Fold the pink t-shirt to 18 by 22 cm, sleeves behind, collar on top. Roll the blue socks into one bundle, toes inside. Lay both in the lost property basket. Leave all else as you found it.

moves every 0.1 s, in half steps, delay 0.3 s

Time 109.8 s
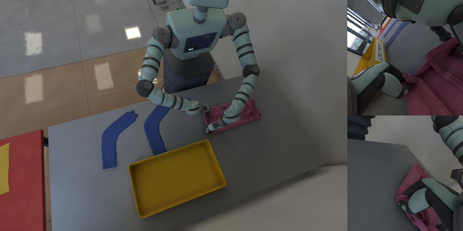C566 R563746363508600503596491528001t512535602i515548604m503549604e473671362 L572746332510599496592492538002t512465602i514451604m503451605e622685403

R500504502t505524488m501491496 Lt502475486
R502500502 L505500503
R502494502 L507492503
R505482503i503481491 L507482503
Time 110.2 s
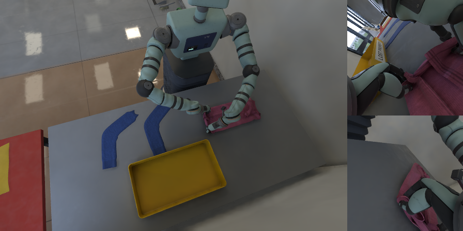C566 R563745363508600503596491528001t512535602i513548604m503548604e473671362 L572746332510599496592492538001t514466603i520452605m504451605e622685403

R505470505m501490496 L507470503m500511495
R505460507i502480491 L507460505t503474486
R505460509t504524487 L507458507
R503474506t503525487 L505472505i498520491
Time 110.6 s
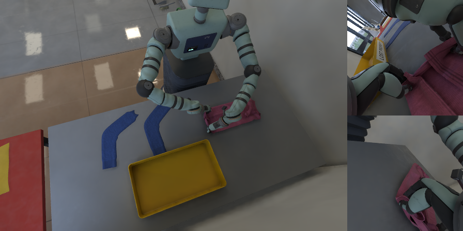C566 R563743363508600503596491528001t512535602i515549605m503549604e473670362 L573744331510599497592492538001t514466603i519452605m504452605e624684403

R503490504m502489495
hold
R500498502i497480490 Lt504473486i500520490
hold
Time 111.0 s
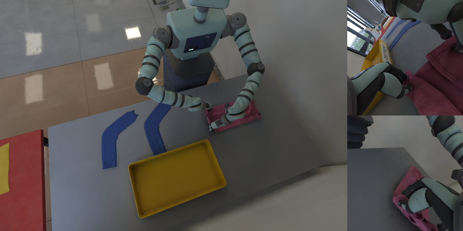C566 R564737364508600503596491528001t514535603i519548605m502548605e473665362 L574737332511599496592492538001t513466603i517452605m502453605e627681403

Rt502526486 Lm502511495
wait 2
R505482503498500502500e510482496 L505482503498500502500i500521490
R509466507499500504500 L509464505499500504500e516484502
R511460508499500506500 L513458506499500506500e519480503
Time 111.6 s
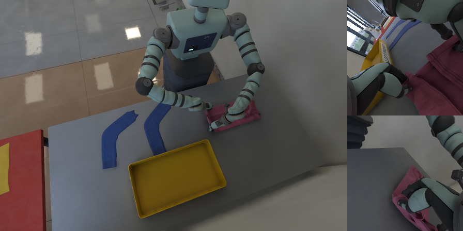C566 R564737364508600503596491528001t515535603i519548605m505549606e473665362 L574737332510599496592492538001t513466603i516452605m503453605e627681403

R514458510497500507500 L517458507499500506500
R516460512497500507500 L520460509499500504500t504472485
R518460509499500504500 L520460509497500505500
R520462509499500504500 L519462507497502507500
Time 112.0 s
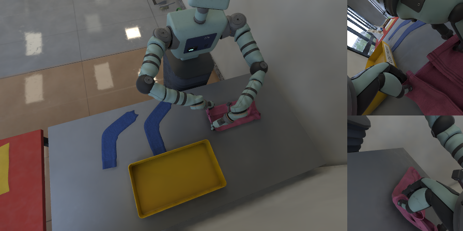C566 R566731364505600502596495528001t515535603i519548605m505549606e476657361 L576731332507600495592495538001t513466603i518452605m503453605e632677404

R522462511499500506500 L521464507499502506500
R524462512499500506500 L526464510499500504500m501512494
R524464512499500504500 L526462512499500504500
R528464514499500504500 L530462512499500504500
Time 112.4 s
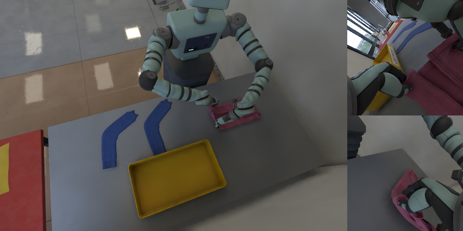C566 R570722366501600500596499528001t515535603i519548605m505549606e481650362 L580722333503600494593500538001t513466603i518452605m503453605e637674407

R533464515499500504500 L532464511499500504500
R535464515499500504500e539472506 L536466513499500504500
R537466515498500502500 L539466514499500504500
R539466518497500505500 L539466516499500504500
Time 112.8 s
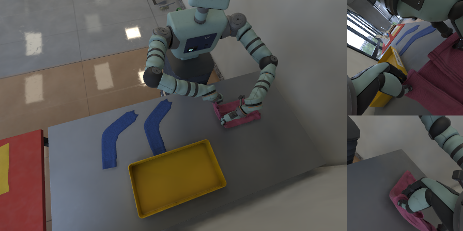C566 R576715368497600499596503528001t515535603i519548605m505549606e488645362 L587715335500600492593503538001t513466603i518452605m502453605e644671410

R539468516 L539470516501500504500
R524478510 L526480510
R507492505500500500500 L507490503
L496496501
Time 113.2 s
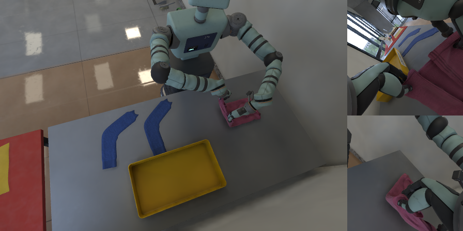C566 R584708371493600498596507528001t515535603i519548605m505549606e497639364 L595708338497600491592506538001t513466603i518452606m502453605e650669415

hold
hold
hold
R496498503 L498498502
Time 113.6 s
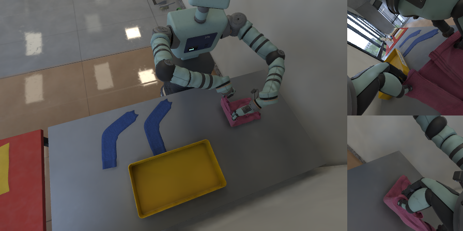C566 R586706372493600498596507528001t515535603i519548605m505549606e498639364 L597706339496600492592507538001t513466603i518452606m502453605e650669415

L498498500
hold
hold
L498496502498500500500
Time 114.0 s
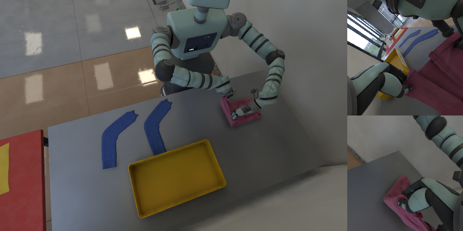C566 R586706372493600498596507528001t515535603i519548605m505549606e498639364 L597707339496600492592507538001t513466603i518452606m502453605e650669415

hold
B500504500
B500516500
B500531500
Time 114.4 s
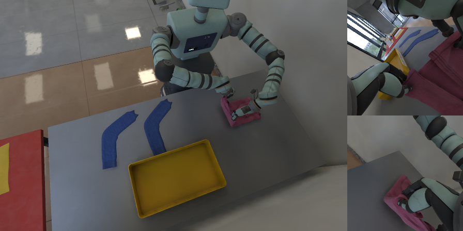C566 R586706372493600498596507528001t515535603i519548605m505549606e498639364 L597707339496600491592507538001t513466603i518452606m502453605e650669415

L511498506 B500543500
B500551500
B500552500
B500546500
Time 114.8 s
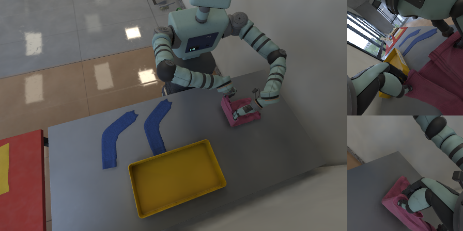C566 R590706373494600498596506528001t515535603i519548605m505549606e504639366 L601706340497600492592506538001t513466603i518452606m502453605e657669418

B500534500
B500519500
hold
hold
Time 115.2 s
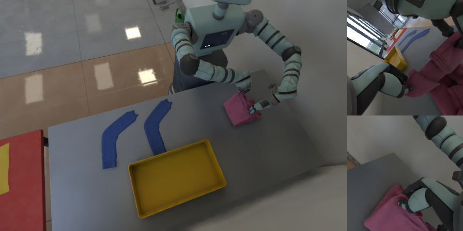C566 R615707381492600498596508528001t515535603i519548605m505549606e525639373 L626707348495599491592508538001t513466603i518452606m502453605e677669424

hold
hold
hold
hold
